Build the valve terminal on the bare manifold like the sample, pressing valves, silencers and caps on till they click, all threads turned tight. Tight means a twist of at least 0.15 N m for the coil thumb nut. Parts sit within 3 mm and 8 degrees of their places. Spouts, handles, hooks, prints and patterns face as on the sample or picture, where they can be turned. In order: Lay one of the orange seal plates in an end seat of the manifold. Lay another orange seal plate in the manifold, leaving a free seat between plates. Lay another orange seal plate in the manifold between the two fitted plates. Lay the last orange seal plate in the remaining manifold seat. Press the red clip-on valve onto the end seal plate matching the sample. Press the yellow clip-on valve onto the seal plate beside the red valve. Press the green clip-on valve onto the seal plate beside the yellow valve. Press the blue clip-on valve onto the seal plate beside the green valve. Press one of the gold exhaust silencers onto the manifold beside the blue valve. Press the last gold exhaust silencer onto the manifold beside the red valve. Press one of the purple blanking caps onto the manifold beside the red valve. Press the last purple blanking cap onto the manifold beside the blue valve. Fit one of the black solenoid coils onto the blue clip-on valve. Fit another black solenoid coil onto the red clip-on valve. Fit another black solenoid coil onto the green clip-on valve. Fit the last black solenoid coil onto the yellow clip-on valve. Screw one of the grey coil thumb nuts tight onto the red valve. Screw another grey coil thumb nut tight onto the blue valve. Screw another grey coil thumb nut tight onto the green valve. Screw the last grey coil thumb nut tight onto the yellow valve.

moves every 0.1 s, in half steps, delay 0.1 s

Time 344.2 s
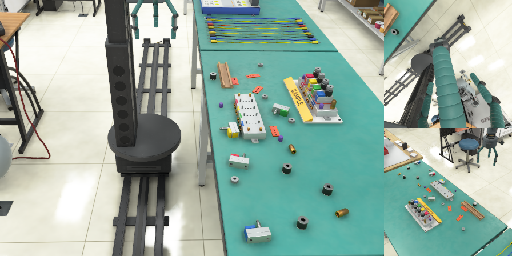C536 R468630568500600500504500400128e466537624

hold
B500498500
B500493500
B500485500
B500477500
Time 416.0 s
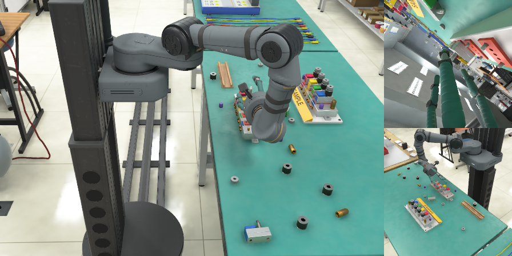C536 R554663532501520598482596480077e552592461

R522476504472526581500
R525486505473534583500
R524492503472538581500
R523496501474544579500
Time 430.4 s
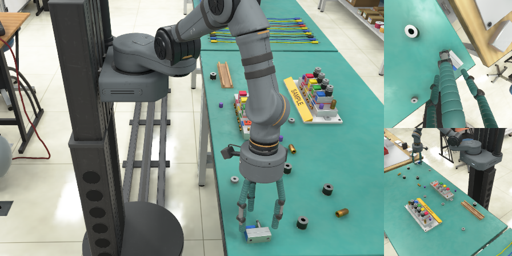C536 R540681405502599485513485402077e521561446

hold
R500510500
R500518500
R500522500
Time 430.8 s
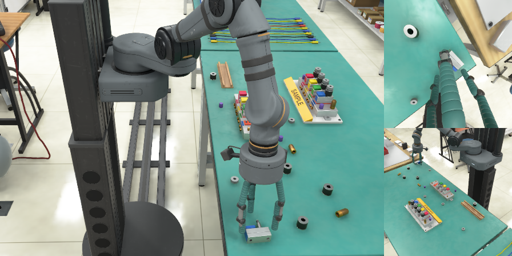C536 R540683405502599485513485402077e521561446

R500518500498498501500
hold
R501502502
hold
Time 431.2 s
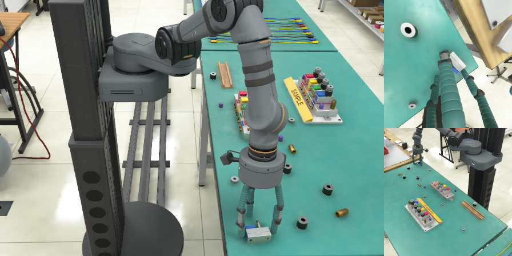C536 R540686405502599484513484402077e522564445

hold
R500500500500502500485
hold
hold
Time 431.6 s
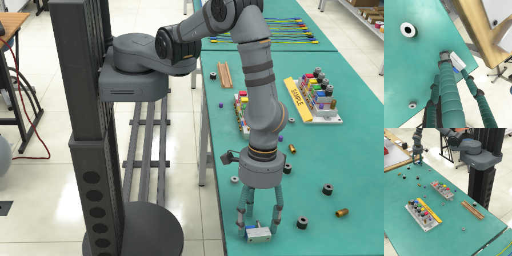C536 R540686405502599485513485402073e522564445

hold
hold
hold
hold
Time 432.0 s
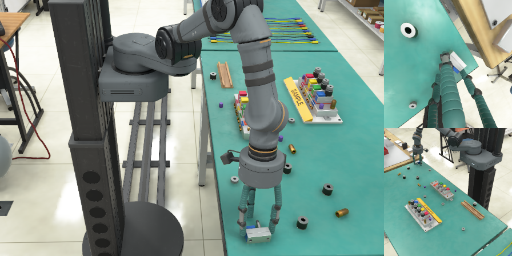C536 R540685405502599484513484402067e522564445

R501484504502500499506
R502466514506500500500
R504458541517500501500
R507462565528502502500
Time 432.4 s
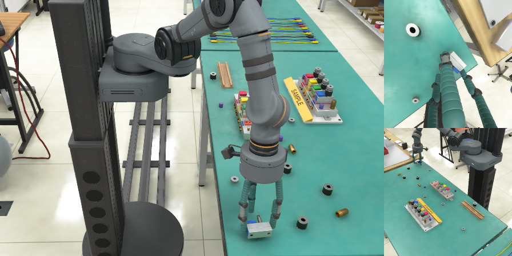C536 R541681407501599488513488402067e521561446

R511470584536502502500
R514476594542502502500
R513480598544502501500
R511482599544502501500
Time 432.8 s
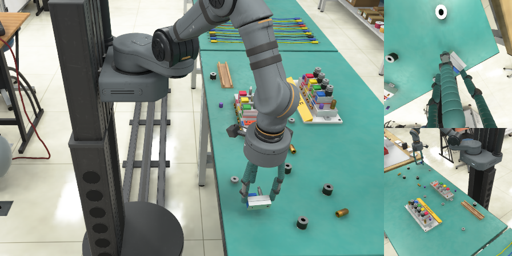C536 R543674425500599514511514402067e520558448

R512484601544504501500
R514484600544504501500
R513484598545502503500
R513484598545502503500
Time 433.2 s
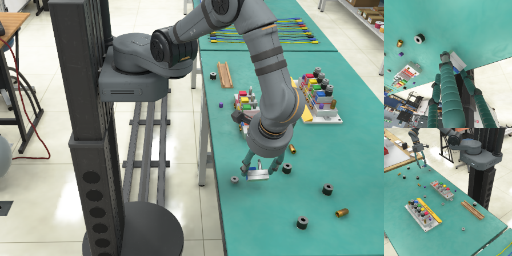C536 R546671447499590544509544411067e522560446

R513484598545502503500
R511484599543502504500
R511486599543502504500
R511486599543502504500
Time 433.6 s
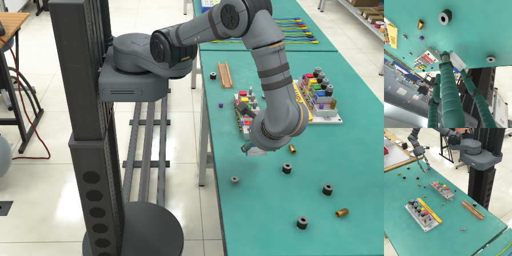C536 R548667468498571570506570429067e527567444

R512486597543502504500
R512486595543502504500
R511490593541502504500
R510492589539500503500
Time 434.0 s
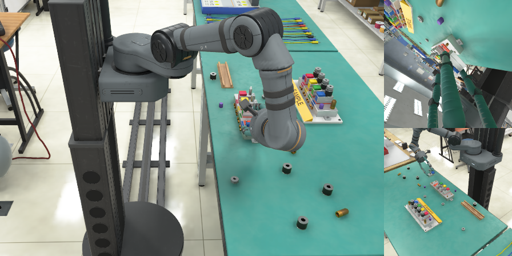C536 R551664488497545589503589455067e534577443

R509496579536500502500
R509502566530500503500
R507512550524502503500
R505520536517502501500
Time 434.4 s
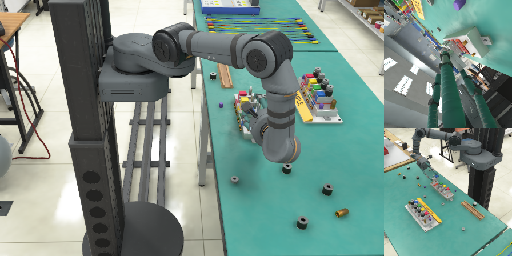C536 R553664505496521598501598479067e542590445

R501524518
R500522506502500501500
R500514500
R500504500
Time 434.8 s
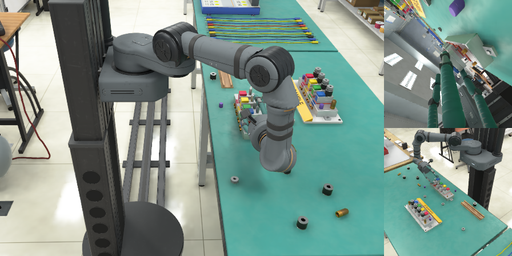C536 R554669508496515599500599485067e545600446

R500500500
hold
R500500500500500500490
R500502500
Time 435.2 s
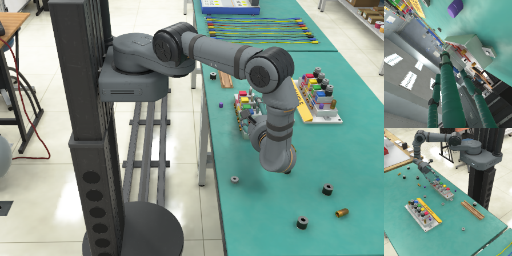C536 R554669508497515599500599485067e545600446

R501504502498500501500
R501506502
R500506500
R500508500
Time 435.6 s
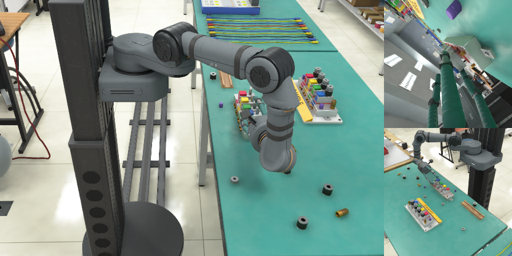C536 R554670509496516599499599484066e545601446

R500510500
R500512500
R500512500
R500512500
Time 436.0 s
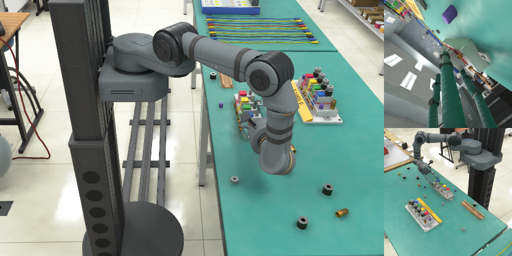C536 R554672509497515599499599485066e546603446

R500518500
R500522500
R500526500
R499528502493498498500
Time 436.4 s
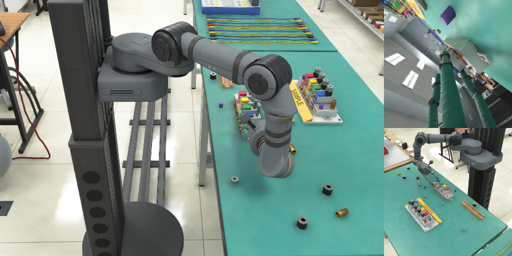C536 R554672508497513599499599487066e545605446

R504502501500500500500
hold
hold
hold
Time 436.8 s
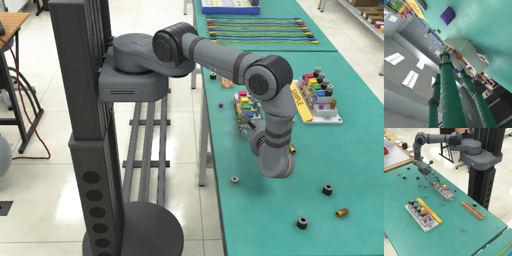C536 R554672508497513599499599487066e545605445

hold
hold
hold
R502500499498500501500
R500498500496500501500
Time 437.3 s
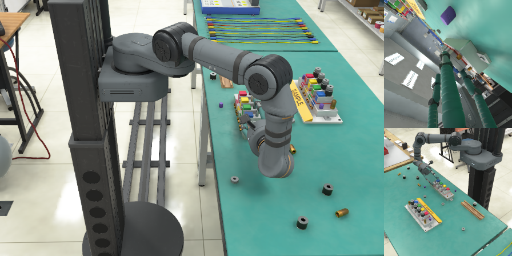C536 R554672509497513599499599487066e545605446

hold
R500498500496500501500
hold
hold
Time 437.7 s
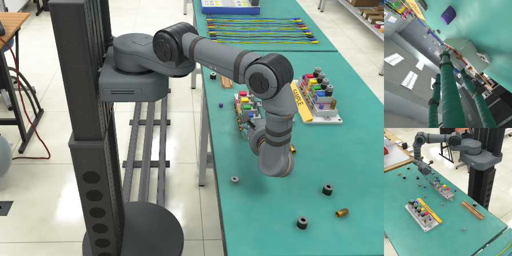C536 R554672509497514599500599486066e545604446

hold
R500500500500500500500
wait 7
R500500500501502502511
R499500498
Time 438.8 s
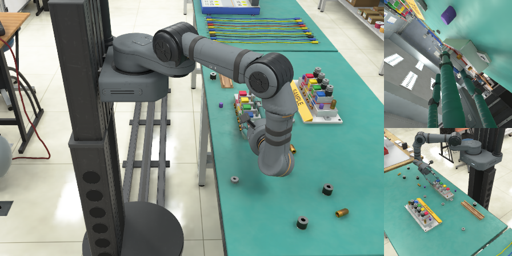C536 R554672509497515599499599485066e545604446

hold
hold
hold
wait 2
R500484500
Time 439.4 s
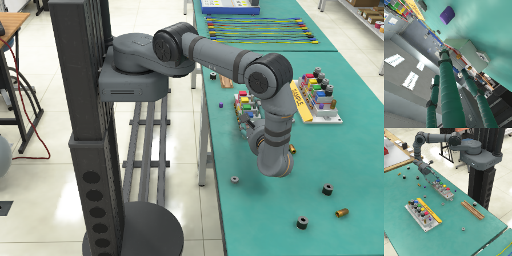C536 R554672508498514599499599486077e545604445

R500470500
R500458500
R498454501
R500458500
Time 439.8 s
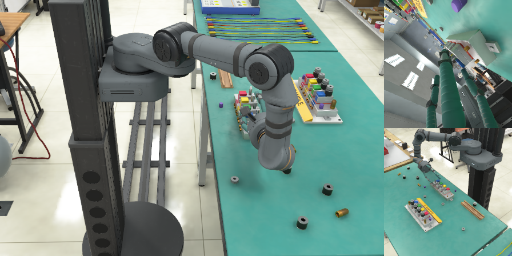C536 R554665508498515599499599485077e545598445

R500468500
R500482500
hold
hold
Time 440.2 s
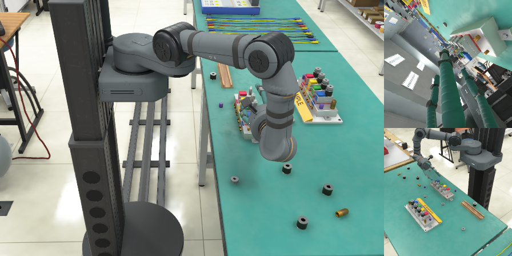C536 R554659508498515599499599485077e544591446

hold
R506496498494502500460
R511492495485502500460
R517500488474500497460
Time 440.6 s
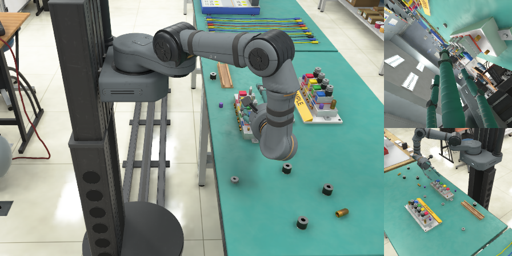C536 R555659508499518598498598482076e543590446

R523512485463498496460
R528520483457498496463
R530524481453498495500
R530524481451498496500
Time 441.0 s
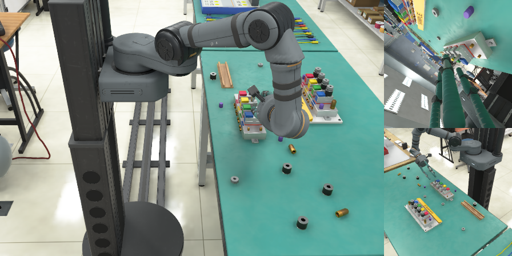C536 R560662505499544590501590456043e542577453

R531524478451500496500
R531526478451498496500
R530526476451498498500
R530526476451498498500
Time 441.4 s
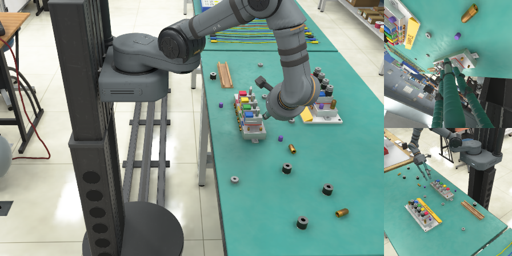C536 R566667500499573568504568427028e542563465

R530526476451498496500
R530526476451496496500
R530526476449496499500
R530524476451496498500
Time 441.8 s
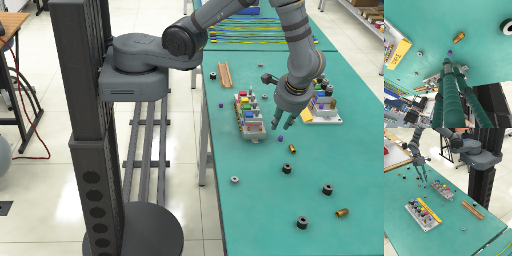C536 R573673495500593537507537407028e542556480

R529524479453498497500
R525524480458498498500
R522522483462498499500
R518522484468498499500
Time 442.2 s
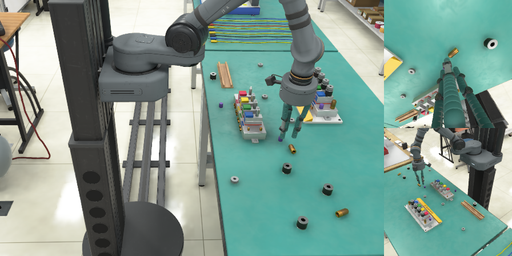C536 R578678490501600506509506401028e546555494

R515522487475498501500
R508522491484498501500
R503520495
R499514498
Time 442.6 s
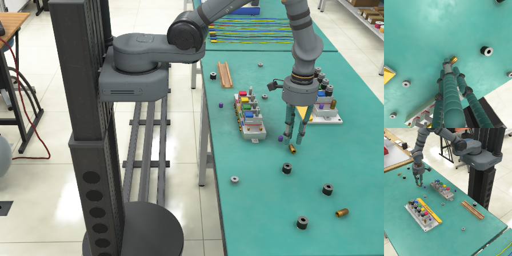C536 R581683488501600491510491401028e550558502

hold
hold
hold
R498506499498500501500
R498512499496500501500
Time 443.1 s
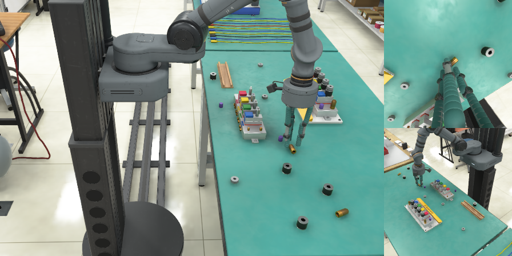C536 R581684488501600490510490401028e551559503

R498514499
R500512500
hold
hold
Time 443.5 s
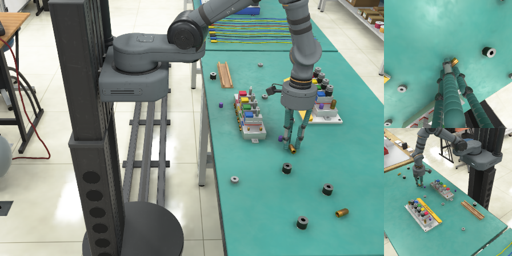C536 R581686488501599489510489401028e553561503

R500500500500500500487
hold
hold
hold
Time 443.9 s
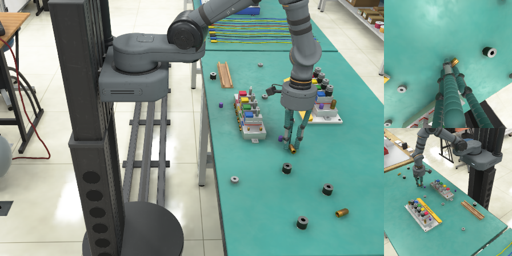C536 R581686488501599489510489401021e553561503

hold
hold
hold
R498480501502500501506
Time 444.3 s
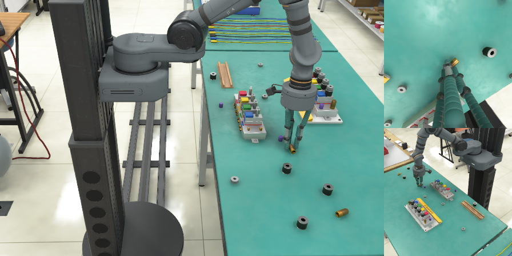C536 R581686488501599489510489401019e553561503

R496460501509502502500
R487458504523502501500
R480466508536502502500
R476476511547502503500
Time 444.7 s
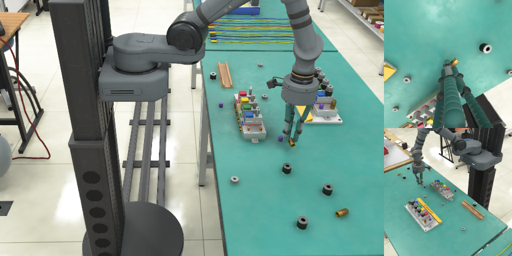C536 R579679488500600499509499400019e548557500

R477482515553502503500
R478484517554502500500
R475484516554504500500
R475486514553504503500
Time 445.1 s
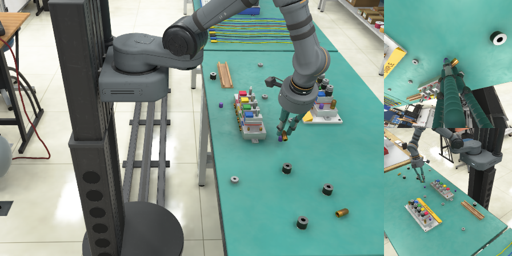C536 R574675492499594535508535407019e544557483

R477486513553502503500
R477488513553502503500
R474488512553502503500
R474488512551502503500
